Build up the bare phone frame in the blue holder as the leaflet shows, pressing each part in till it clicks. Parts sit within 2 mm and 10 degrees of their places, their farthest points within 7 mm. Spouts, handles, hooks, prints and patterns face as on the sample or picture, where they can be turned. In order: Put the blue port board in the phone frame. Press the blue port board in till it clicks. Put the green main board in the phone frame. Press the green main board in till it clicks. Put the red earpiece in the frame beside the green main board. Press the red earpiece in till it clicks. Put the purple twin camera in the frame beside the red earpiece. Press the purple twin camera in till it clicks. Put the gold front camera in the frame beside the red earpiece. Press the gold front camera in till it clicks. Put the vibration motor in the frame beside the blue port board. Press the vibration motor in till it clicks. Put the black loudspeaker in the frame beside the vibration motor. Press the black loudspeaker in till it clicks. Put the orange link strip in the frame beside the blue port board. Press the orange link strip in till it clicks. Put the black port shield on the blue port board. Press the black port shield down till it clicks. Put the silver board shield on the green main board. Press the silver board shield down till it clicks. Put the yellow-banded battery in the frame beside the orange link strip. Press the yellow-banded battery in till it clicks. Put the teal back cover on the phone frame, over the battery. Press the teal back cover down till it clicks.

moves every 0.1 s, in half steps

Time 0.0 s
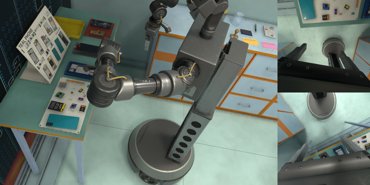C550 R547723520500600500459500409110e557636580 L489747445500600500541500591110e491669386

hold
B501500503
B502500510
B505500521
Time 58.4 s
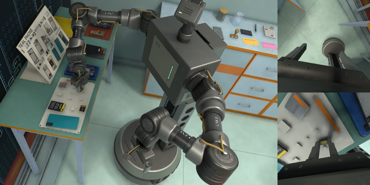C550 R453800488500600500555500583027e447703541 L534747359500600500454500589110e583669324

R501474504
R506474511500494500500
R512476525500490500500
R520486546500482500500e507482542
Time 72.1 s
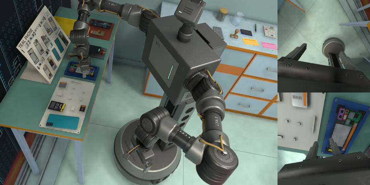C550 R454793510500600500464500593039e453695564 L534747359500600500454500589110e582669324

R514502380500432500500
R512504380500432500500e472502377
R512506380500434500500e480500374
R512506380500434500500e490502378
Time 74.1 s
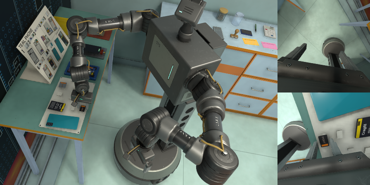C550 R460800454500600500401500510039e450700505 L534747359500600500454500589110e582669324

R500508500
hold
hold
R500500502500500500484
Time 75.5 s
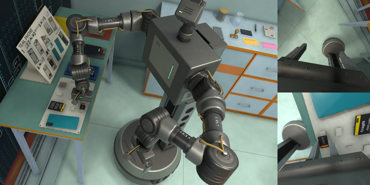C550 R461798457500600500401500510028e449698508 L534747358500600500454500589110e582669324

R506480576
R507486597500502498500
R508492611
R509498619e498488609
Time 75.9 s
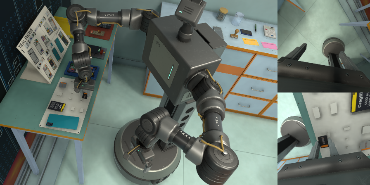C550 R462794476500600500401500511028e446696527 L534747358500600500454500589110e582669324

R511500620
R511500618
R511502618
R511506618500502500500
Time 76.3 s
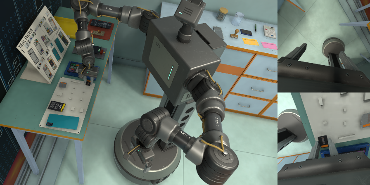C550 R463794498500600500401500511028e449695552 L534747358500600500454500589110e583669324

R510508616
R509510609
R509510597e549500598
R506508576
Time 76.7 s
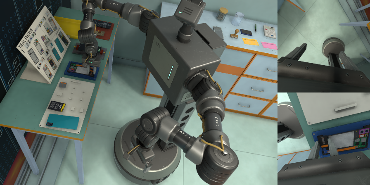C550 R465797524500600500401500512028e458696576 L534747359500600500454500589110e583669324

R503506551
R503506531e524514535
R499504514e515516519
hold
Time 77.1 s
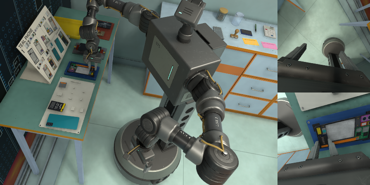C550 R466798532500600500401500512028e464698584 L534747359500600500454500589110e583669324

R500500500
hold
hold
R500502500
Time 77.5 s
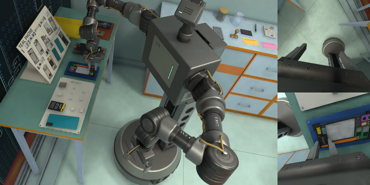C550 R466798532500600500401500512028e464698585 L534747359500600500454500589110e583669324

R500504500
hold
R500502498500500500510
R500500498500500500505
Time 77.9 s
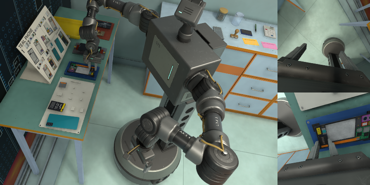C550 R466799532500600500401500512032e464698584 L534747359500600500454500589110e583669324

R500500500
hold
hold
R500498500
R500494500500502500466
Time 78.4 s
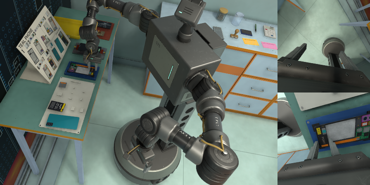C550 R466798532500600500401500512033e464698584 L534747359500600500454500589110e583669324

hold
R500498500500500500500
hold
hold
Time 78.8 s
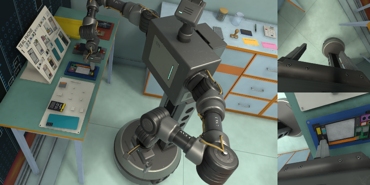C550 R466798532500600500401500513000e464698584 L534747359500600500454500589110e583669324

R500500498
hold
hold
R498500500
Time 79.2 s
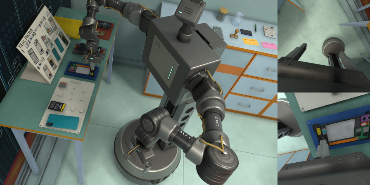C550 R466798531500600500401500513000e464698584 L534747359500600500454500589110e583669324

R498504500
R500508500
R500516500
R500520500
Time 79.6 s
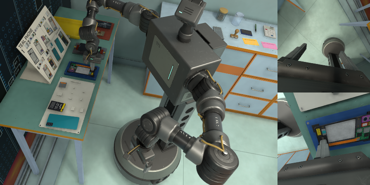C550 R466799531500600500401500513000e464698584 L535747358500600500454500589110e583669324

R500524500
R500528500
hold
hold
R500522500
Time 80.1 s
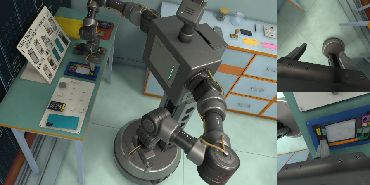C550 R466799531499600500401499513000e463699584 L535747358500600500454500589110e582669324

R500512502
R500498500
R498484500500500500540
R493472495500500500540
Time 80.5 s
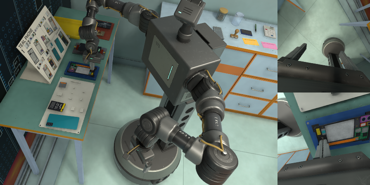C550 R465797531500600500401500513008e464698584 L534747359500600500454500589110e583669324

R486468485500500500540
R471476470500498500536
R453490457500496500500
R433500443e461488436
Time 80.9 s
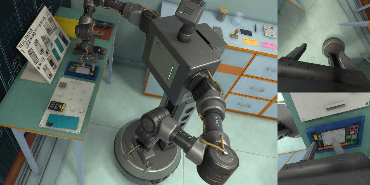C550 R458793524500600500401500511052e460696579 L535747359500600500454500589110e583669324

R421504431500496500500
R416504424500496500500
R416506424500496500500
R416508426500496502500
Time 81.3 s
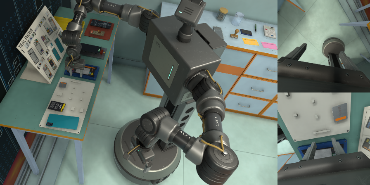C550 R440794508501600500400501508052e452695562 L534747358500600500454500589110e582669324

R418508426500496502500
R430510438500496500500
R444508449500496500500
R461506467
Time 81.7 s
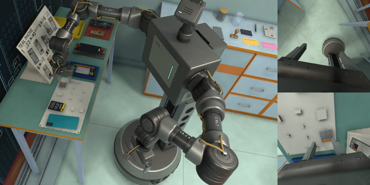C550 R427796496501600500400501505052e448697546 L534747358500600500454500589110e582669324

R477502480
R489502492
hold
hold
hold
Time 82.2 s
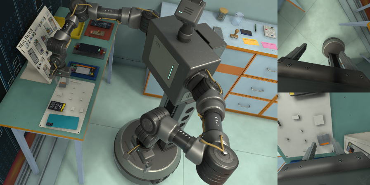C550 R425797494500600500400500505052e447697542 L534747359500600500454500589110e583669324

R502506502
R502514502
R500518502
R500518500
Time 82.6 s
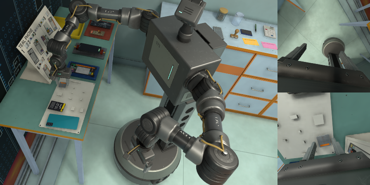C550 R425799494500600500400500505052e447699542 L534747359500600500454500589110e583669324

R500514500
R500508500
hold
hold
R500500502500500502485
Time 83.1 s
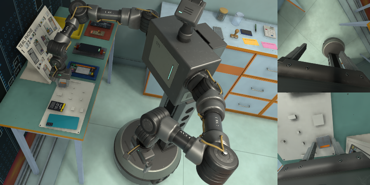C550 R425801494500600500400500505052e447700541 L534747359500600500454500589110e583669324

hold
R500500500500500500500
hold
hold
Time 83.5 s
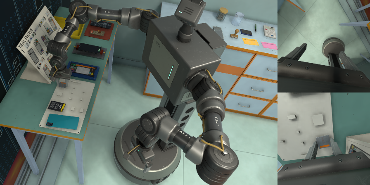C550 R425801494500600500400500505042e447700541 L534747359500600500454500589110e583669324

hold
R502494502
R501490504
R503482515e501484516
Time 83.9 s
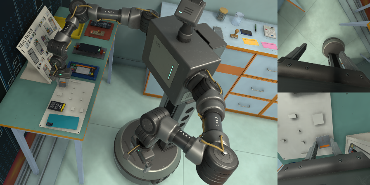C550 R425800495500600500400500505042e447699542 L534747359500600500454500589110e582669324

R509478530500502500500e504476531
R514476555
R521480577500504500500
R527490598500506498500
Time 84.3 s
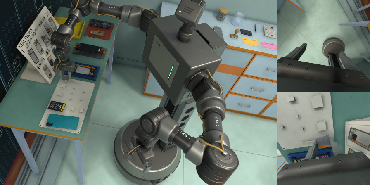C550 R428795508500600500400500508042e449695553 L534747358500600500454500589110e582669324

R529498611500506498500
R529506609500506500500
R527510596
R521510575500504500500
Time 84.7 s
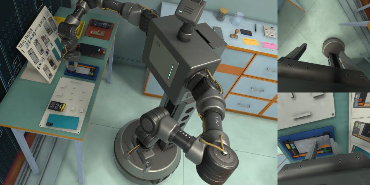C550 R434796530500600500401500511042e457695573 L534747359500600500454500589110e582669324

R515510553
R508508532
R503506515
hold
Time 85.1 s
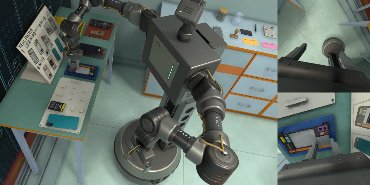C550 R435798535500600500401500512042e461696580 L534747359500600500454500589110e582669324

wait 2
R500500500
R500502502500502500500
hold
R500502500500500500510
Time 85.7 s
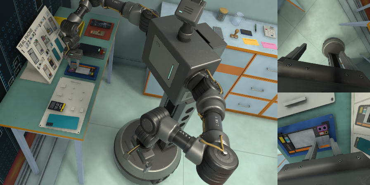C550 R435798536500600500401500513042e461696580 L534747359500600500454500589110e582669324

R500502500500500500505
hold
hold
hold
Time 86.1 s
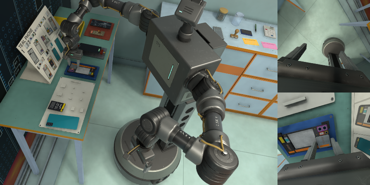C550 R435799536500600500401500513047e461696580 L534747359500600500454500589110e582669324

hold
R500498500
R500496500
R500494500500500500461
hold
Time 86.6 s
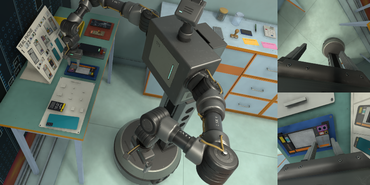C550 R435798536500600500401500513040e461696580 L534747359500600500454500589110e582669324

hold
hold
hold
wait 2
R502500498
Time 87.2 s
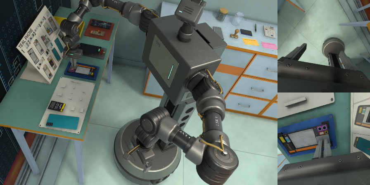C550 R435798536500600500401500513005e461696580 L534747359500600500454500589110e582669324

hold
hold
hold
R500502500
R500508500
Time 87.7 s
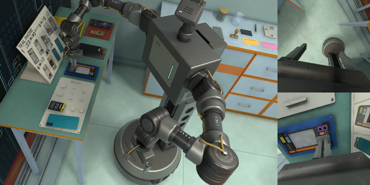C550 R435798535500600500401500513005e461696580 L534747359500600500454500589110e582669324

R500516500
R500520500
R500526500
R500528500
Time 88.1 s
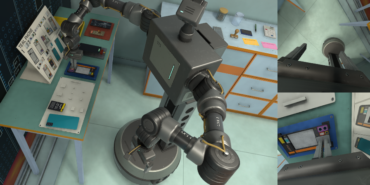C550 R435799535499600500401499513005e461696579 L535747358500600500454500589110e582668324

hold
R500528500
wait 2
R500520500
R500512500
R500498500
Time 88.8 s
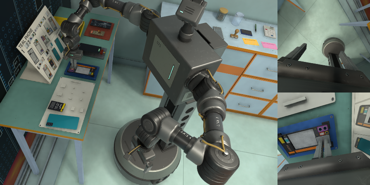C550 R435799535500600500401499513005e461697579 L535747358500600500454500589110e582669324

R498484498498500500540
R498470489500500500540
R498466477500500500540
R496476457500500500540
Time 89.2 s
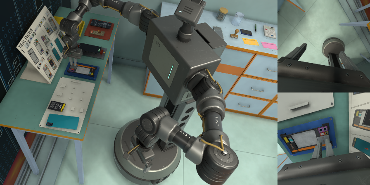C550 R435794533500600500401500513020e460694579 L534747359500600500454500589110e582669324

R491490435500500500540e470490450
R485498412500500500540
R482500395500502500540
R483498383500502500531
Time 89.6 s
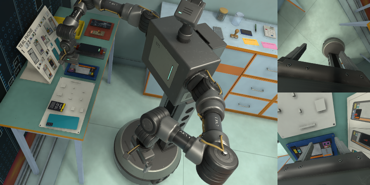C550 R433793519500600500401500513071e453694565 L534747359500600500454500589110e583669324

R485500381
R485502381500502500500
R483504381
R481506381
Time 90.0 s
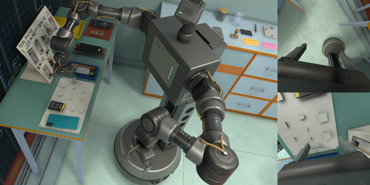C550 R430793494500600500401500515094e447696542 L534747359500600500454500589110e583669324

R483508381
R485508383500502500500e503506381
R483508389
R485508404
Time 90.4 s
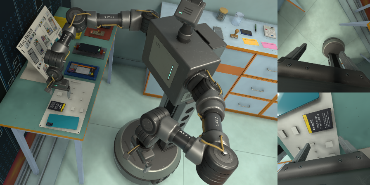C550 R426795466501600500401501516094e447698516 L534747359500600500454500589110e583669324

R490508423
R493506448
R495504471500502502500
R496502487
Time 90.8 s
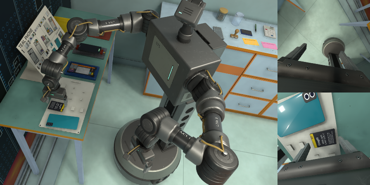C550 R424796455501600501401500516094e450700502 L534747358500600500454500589110e583669324

hold
hold
hold
R500506502
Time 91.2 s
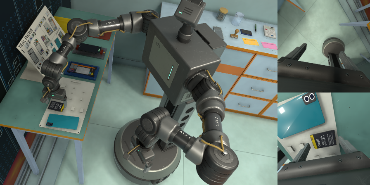C550 R424796454500600500401500517094e451700502 L534747359500600500454500589110e583669324

R500512502
R502516502
R502516502
R500512502
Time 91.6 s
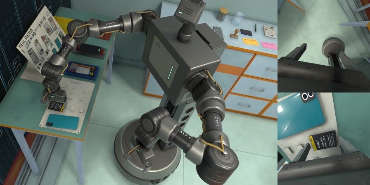C550 R424800454500600500401500517094e451702501 L534747359500600500454500589110e583669324

R500506500
hold
hold
R500500500498500500485
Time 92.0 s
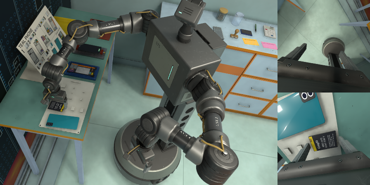C550 R424800454500600500401500517094e451703501 L534747359500600500454500589110e583669324

hold
R500500500500500500500
R500500500
hold
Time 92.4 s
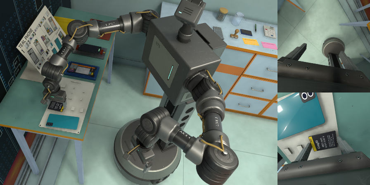C550 R424800454500600500401500517084e451703501 L534747359500600500454500589110e583669324

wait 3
R500496500
R502490502500502500500
R504484511500512500500
R506480521500524500500
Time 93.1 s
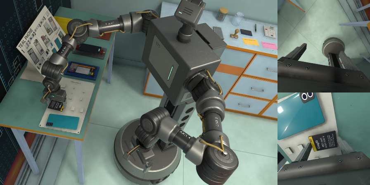C550 R424798455500600500402500520084e450702503 L534747358500600500454500589110e583669324

R512480535500542500500
R518480548500558500500
R523488563500574500500
R528494572500584500500
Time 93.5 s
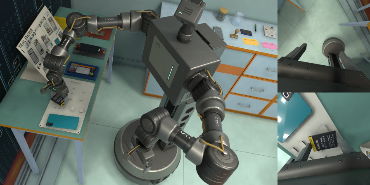C550 R427795462499600500414499550084e447701516 L534747358500600500454500589110e583669324

R529498576500590498500e494508586
R527498576500592498500e498498581
R527500574500592500500e502496580
R529500574500592500500e505494576
